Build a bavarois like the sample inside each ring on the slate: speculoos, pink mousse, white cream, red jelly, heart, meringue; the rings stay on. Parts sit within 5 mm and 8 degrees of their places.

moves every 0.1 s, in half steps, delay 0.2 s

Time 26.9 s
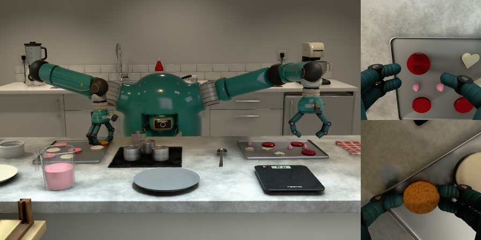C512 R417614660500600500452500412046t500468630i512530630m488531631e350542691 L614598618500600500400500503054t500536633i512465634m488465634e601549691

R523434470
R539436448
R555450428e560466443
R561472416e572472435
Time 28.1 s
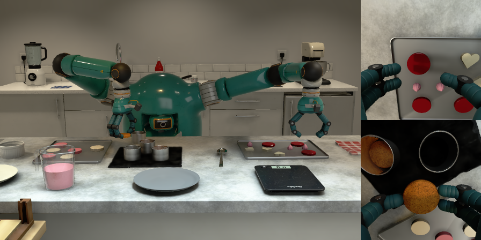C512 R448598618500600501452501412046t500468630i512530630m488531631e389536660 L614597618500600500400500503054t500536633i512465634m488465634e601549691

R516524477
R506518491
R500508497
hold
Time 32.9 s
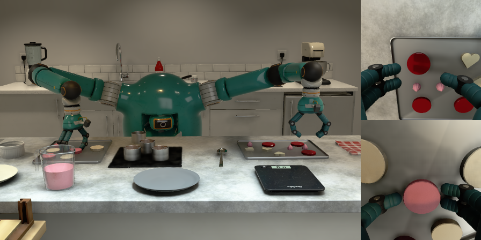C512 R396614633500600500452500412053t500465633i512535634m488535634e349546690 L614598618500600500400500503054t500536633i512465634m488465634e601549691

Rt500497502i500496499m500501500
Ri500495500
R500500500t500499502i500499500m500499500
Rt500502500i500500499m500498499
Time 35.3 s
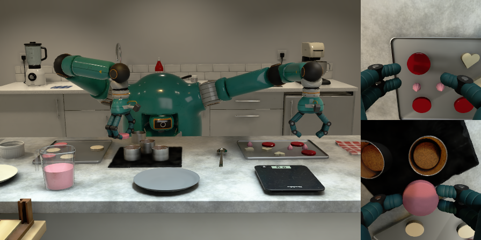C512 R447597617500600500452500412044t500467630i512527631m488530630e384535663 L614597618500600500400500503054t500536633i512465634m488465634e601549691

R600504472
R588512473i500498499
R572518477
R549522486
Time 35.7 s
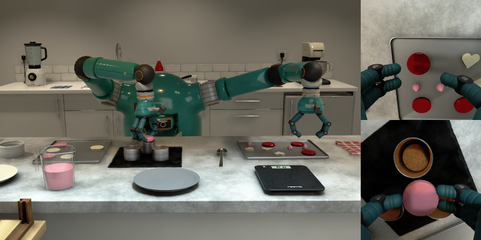C512 R469598611500600500452500412044t500467630i512527631m488530630e406537656 L614598618500600500400500503054t500536633i512465634m488465634e601549691

R527524493
R510516498
R502508499
hold
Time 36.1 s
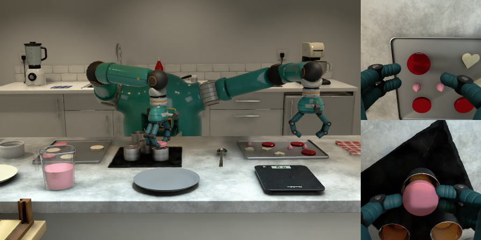C512 R478603608500600500452500412043t500467630i512527630m488530630e418542653 L614598618500600500400500503054t500536633i512465634m488465634e601549691

hold
hold
R500500497
R502502496
hold
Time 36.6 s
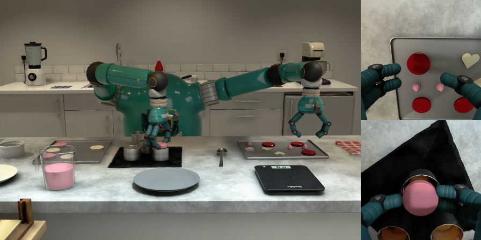C512 R478603608500600500452500412043t500467630i512527630m488529630e418542653 L614597618500600500400500503054t500536633i512465634m488465634e601549691

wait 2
R502500499t500501500i500499500
R503498500t500499500i500499500m500500501
R503494500t500499501i500502500m500502500
R500490500t500497504i500503500m500503502
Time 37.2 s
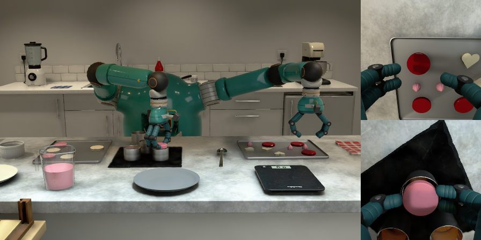C512 R478604607500600500452500412043t500467630i512527630m488529630e419543653 L614598618500600500400500503054t500536633i512465634m488465634e601549691

R500488500t500498505i500504500m500504503
R498486501t500499501i500506504m500504504
R487482506t500500499i500505504
R470480513t500500499e467478508
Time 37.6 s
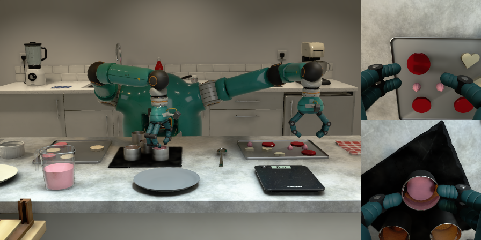C512 R479602607500600500452500412049t500465634i512529630m488532632e419542653 L614598618500600500400500503054t500536633i512465634m488465634e601549691

R446484523t500499500e439472513
R424488534e415474518
R408494540e401480523
R403498543e399484529
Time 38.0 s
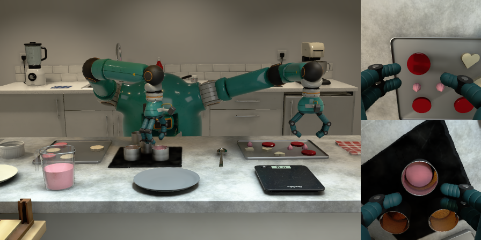C512 R472598610500600500452500412053t500465633i512535634m488535635e412538655 L614598618500600500400500503054t500536633i512465634m488465634e601549691

R403498543503498500500e400490535
R403498543e405496539
R403500543500498500500e408496547
R403500543e411504550
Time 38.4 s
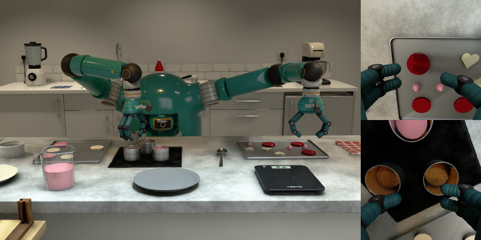C512 R452597620500600500453500412053t500464633i512535634m488535635e390534661 L614597618500600500400500503054t500536633i512465634m488465634e601549691

R403500543e416508554
R403500543501498502500
R403500543
R403500543
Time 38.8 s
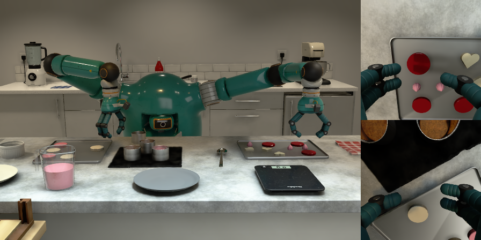C512 R431597629501600499453500412053t500464633i512535634m488535635e370535673 L614597618500600500400500503054t500536633i512465634m488465634e601549691

R403500543
R403500543501498502500
R403500543
R403500543
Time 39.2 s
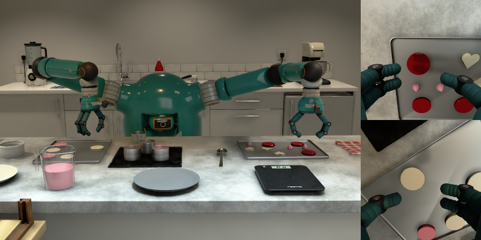C512 R410597639500600499454500411053t500464633i512535634m488535635e353540688 L614598618500600500400500503054t500536633i512465634m488465634e601549691

R408506542
R413514539501498502500
R431524531
R452530522
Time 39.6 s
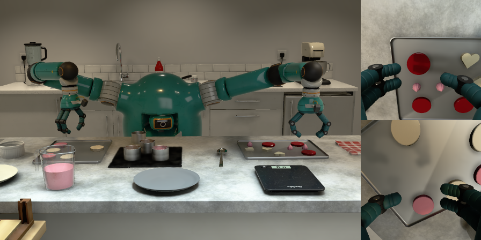C512 R389598649500600499455500411053t500464633i512535634m488535635e342547706 L614598618500600500400500503054t500536633i512465634m488465634e601549691

R472532512
R489526505500498500500
R498514501
hold
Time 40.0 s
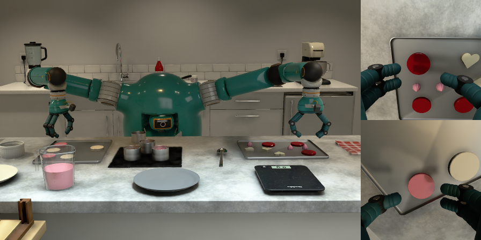C512 R377604654500600500456500410053t500464633i512535634m488535635e338552717 L614597618500600500400500503054t500536633i512465634m488465634e601549691

hold
R500514500
R500528500
R500534500
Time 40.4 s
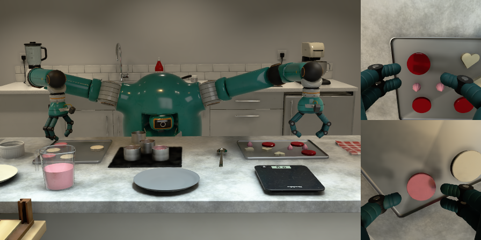C512 R377606654500600500457500410053t500464633i512535634m488535635e338552717 L614598618500600500400500503054t500536633i512465634m488465634e601549691

R500532500
R500526500
R500518500
R500510500
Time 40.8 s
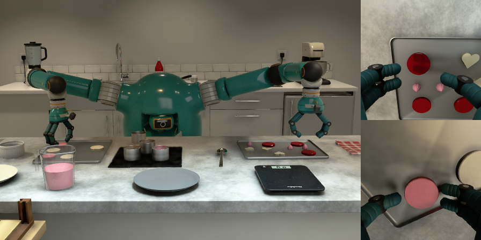C512 R377613654500600500457500410053t500464633i512535634m488535635e338553717 L614598618500600500400500503054t500536633i512465634m488465634e601549691

hold
Rt500500501
hold
Rt500503498i500496496m500495496
Rt500505497i500495497
Rm500495497
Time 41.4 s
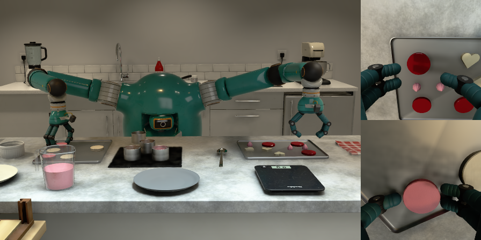C512 R377614654500600500457500410053t500464633i512535634m488535634e338553717 L614598618500600500400500503054t500536633i512465634m488465634e601549691

Rt500499501i500496499m500501500
Rt500499502i500501500m500499500
Rt500500502i500501500
Rt500502500i500499499m500498499
